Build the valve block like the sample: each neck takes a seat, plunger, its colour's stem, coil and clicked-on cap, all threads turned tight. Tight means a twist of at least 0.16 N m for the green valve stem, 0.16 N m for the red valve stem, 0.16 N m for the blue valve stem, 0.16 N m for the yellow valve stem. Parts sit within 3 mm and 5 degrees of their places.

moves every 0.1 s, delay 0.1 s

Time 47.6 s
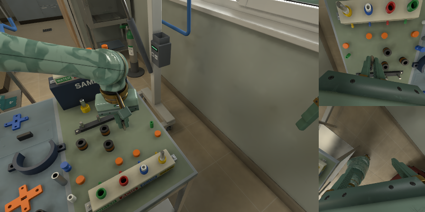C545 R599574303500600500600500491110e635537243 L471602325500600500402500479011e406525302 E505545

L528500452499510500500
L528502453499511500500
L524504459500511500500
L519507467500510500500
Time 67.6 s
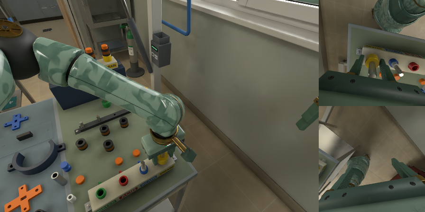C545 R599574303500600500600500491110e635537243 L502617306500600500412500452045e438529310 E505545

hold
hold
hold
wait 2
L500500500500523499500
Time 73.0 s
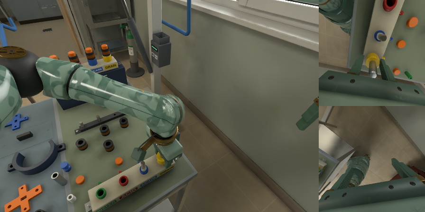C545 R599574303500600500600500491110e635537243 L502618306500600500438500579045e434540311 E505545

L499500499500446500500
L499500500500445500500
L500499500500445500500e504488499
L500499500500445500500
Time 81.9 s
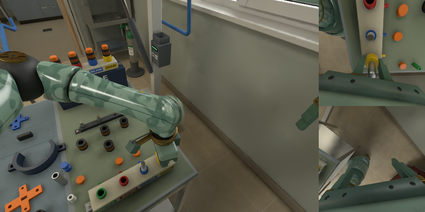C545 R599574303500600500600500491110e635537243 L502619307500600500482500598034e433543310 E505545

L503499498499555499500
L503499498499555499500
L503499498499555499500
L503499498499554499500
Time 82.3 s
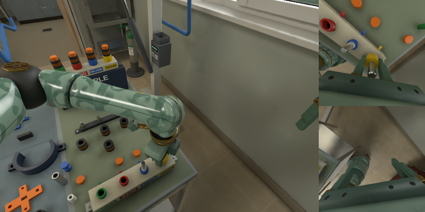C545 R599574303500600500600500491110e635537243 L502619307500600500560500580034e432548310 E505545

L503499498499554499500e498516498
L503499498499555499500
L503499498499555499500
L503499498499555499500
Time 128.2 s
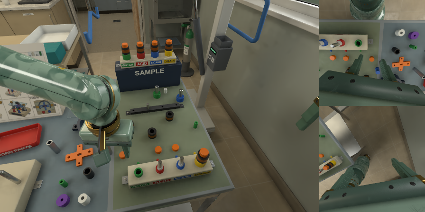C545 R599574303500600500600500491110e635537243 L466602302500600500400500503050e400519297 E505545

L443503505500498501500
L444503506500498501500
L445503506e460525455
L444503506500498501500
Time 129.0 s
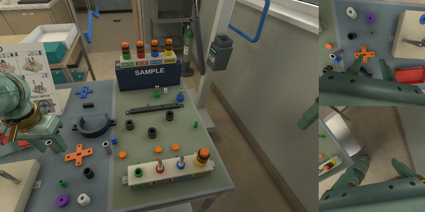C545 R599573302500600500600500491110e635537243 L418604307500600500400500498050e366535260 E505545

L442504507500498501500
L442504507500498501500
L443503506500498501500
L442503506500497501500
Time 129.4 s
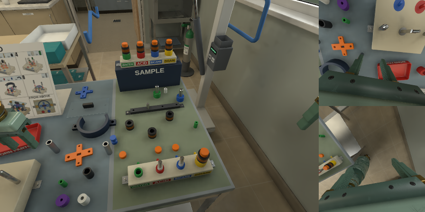C545 R599573302500600500600500491110e635537243 L394606310500600499400500495050e362541246 E505545

L442503507
L442503507501498502500
L441503507501498502500
L441503507500498501500
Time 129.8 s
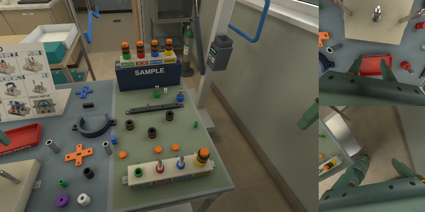C545 R599574302500600500600500491110e635537243 L369607313500600499400500491050e361542242 E505545

L442503507500498501500
L443503506500498502500
L449502506501498502500
L457501505501498501500
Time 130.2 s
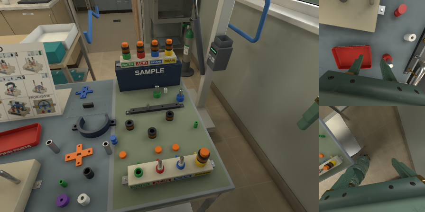C545 R599573302500600500600500491110e635537243 L345609315500600499401500488050e362541247 E505545

L470501503500497501500e504494517
L481501502e503494512
L490500502
hold
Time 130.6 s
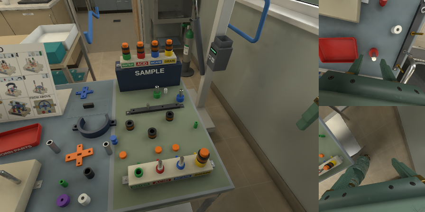C545 R599574303500600500600500491110e635537243 L332610317500600499401500485050e364539254 E505545

hold
hold
L500499499
hold
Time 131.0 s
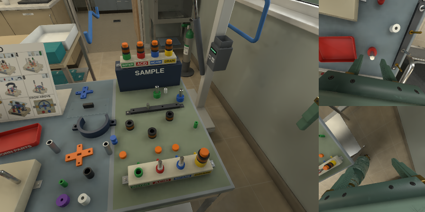C545 R599574303500600500600500491110e635537243 L331610317499600499401499485050e364539255 E505545

hold
hold
L500513499
L499525498
L499532499
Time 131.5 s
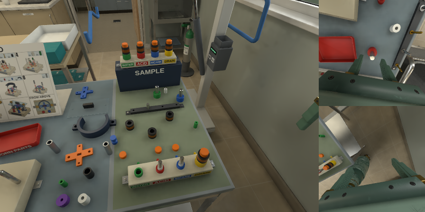C545 R599574303500600500600500491110e635537243 L331612317499600499401499485050e364539255 E505545

L500532500
L500525500
L500515500
L500507499
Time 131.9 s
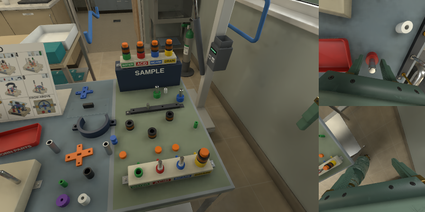C545 R599574303500600500600500492110e635537243 L331624316499600499401499485050e366542260 E505545

hold
hold
L500499500500500500475
hold
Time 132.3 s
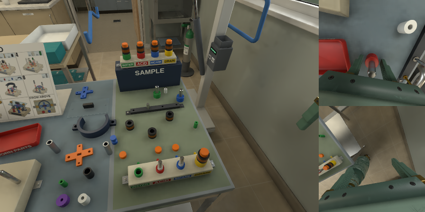C545 R599574303500600500600500491110e635537243 L331626316499600499401499485050e366543260 E505545

hold
hold
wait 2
L501487499
L503472499
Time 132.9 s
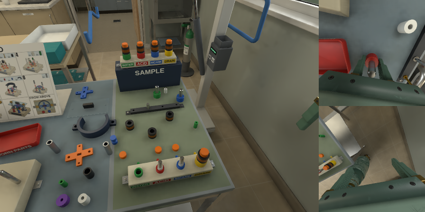C545 R599574303500600500600500491110e635537243 L331626316499600499401499485035e366542260 E505545

L512461498500499500500
L524457497
L537464495500499500500
L547475494500498499500
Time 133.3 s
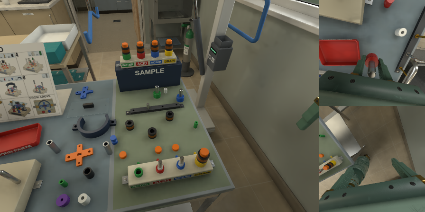C545 R599574303500600500600500491110e635537243 L338610316498600500401498484035e363540251 E505545

L554486493
L556494493499498499500
L557497493499498499500
L557498493499498498500
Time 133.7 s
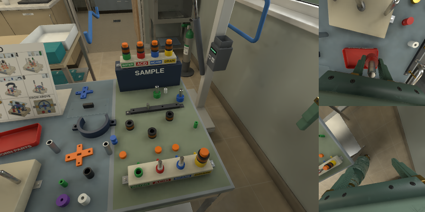C545 R599574303500600500600500491110e635537243 L360604313498600500402498481035e361542242 E505545

L558498492499498498500
L558498492
L558498492499498499500
L557498493
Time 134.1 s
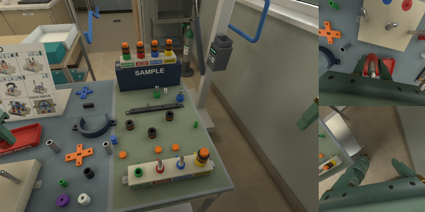C545 R599574303500600500600500491110e635537243 L384603311498600500402498479035e361542243 E505545

L557499492499498499500
L557498492499498499500
L557498492499498499500e508490533
L557498493499498499500e511488536
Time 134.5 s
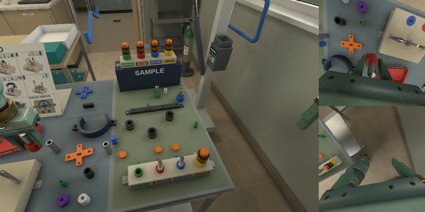C545 R599574303500600500600500491110e635537243 L408602308498600500403498475035e363539252 E505545

L556498493500498499500e516487540
L556498492e519486542
L557498492499498499500
L557498492
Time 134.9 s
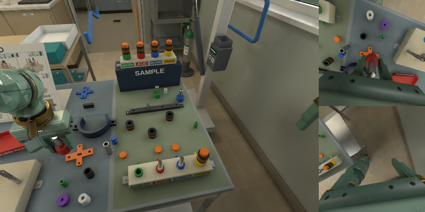C545 R599574303500600500600500491110e635537243 L432601306499600501404499473035e370534268 E505545

L556498493499498499500
L557498492500498499500
L557498492500498499500
L557498492499498499500
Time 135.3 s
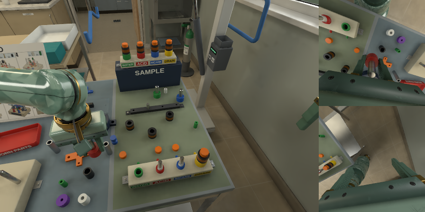C545 R599574303500600500600500491110e635537243 L456600304499600501405499470035e385528288 E505545

L556498493499498499500
L557498493500498500500
L557499492500498499500
L555500492500498499500
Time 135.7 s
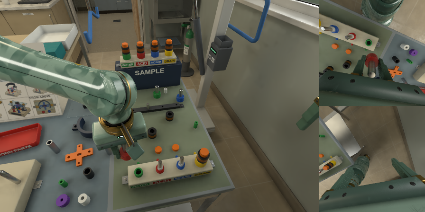C545 R599574303500600500600500491110e635537243 L480599301499600501405499467035e409523303 E505545

L548503493499498499500
L540506495499498499500
L525509497500498499500
L512510497e510511504
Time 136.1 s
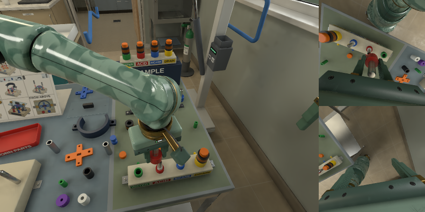C545 R599574303500600500600500491110e635537243 L499601299499600500406500465035e430522308 E505545

L503507498500499499500e502509502
hold
hold
hold
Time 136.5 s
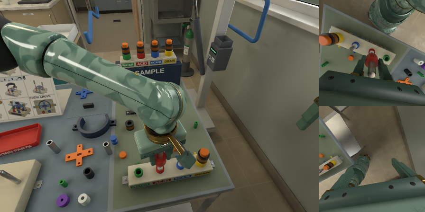C545 R599574303500600500600500491110e635537243 L500603299500600501407500464035e433525309 E505545

hold
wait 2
L500501500
L500504500
L500509500
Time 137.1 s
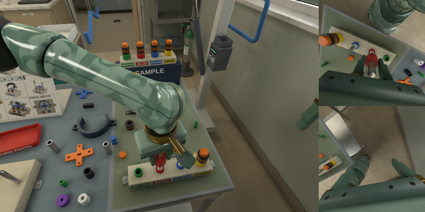C545 R599574303500600500600500491110e635537243 L500604299500600500407500464035e433525309 E505545

L500515499
L500519499
L500521499
L500518500
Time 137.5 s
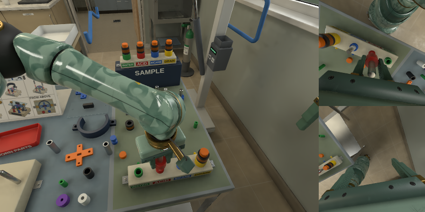C545 R599574303500600500600500491110e635537243 L500610299500600500407500464035e434529310 E505545

L499515500
L499510500
L500506500
hold
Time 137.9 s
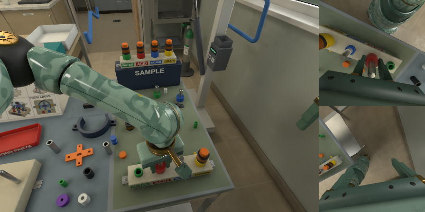C545 R599574303500600500600500491110e635537243 L500616299500600500407500464035e434534311 E505545

hold
L500504500500522500500
L500504500500545500500
L500503500500554500500
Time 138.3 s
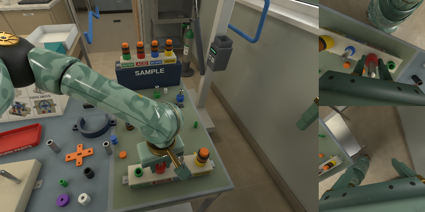C545 R599574303500600500600500491110e635537243 L500616299500600500403500475035e434535311 E505545

L501503500500555500500e494519500
L501503500500556500500
L501503500500556500500
L502503500500555500500
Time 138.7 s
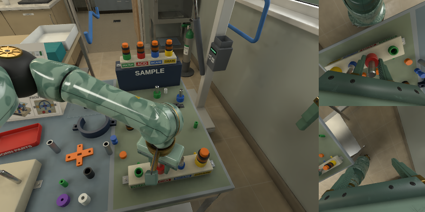C545 R599574303500600500600500492110e635537243 L500616299500600501415500552035e432541311 E505545

L502503500500555500500
L502503500500556500500
L503503499500556500500
L503503499500555500500
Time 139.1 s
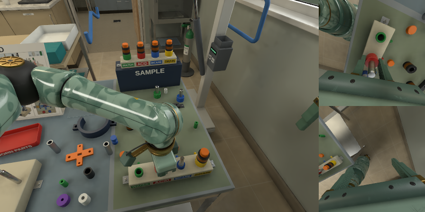C545 R599574303500600500600500491110e635537243 L500617299500600501480499598035e431546310 E505545

L503503499499556500500e498518498
L503503498499555500500
L503503498500555499500
L503503498500555499500
